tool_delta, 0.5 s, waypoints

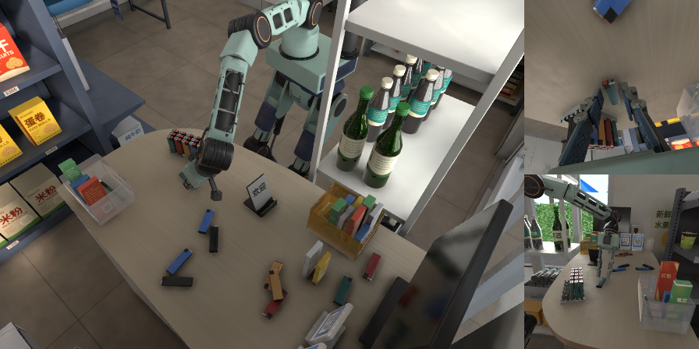R -204 830 654, -36 85 39, -74 0 -68, 34. Base. Camera 866, 0 77 63, 100 0 0

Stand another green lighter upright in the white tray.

R507500511500500500480 B500500500
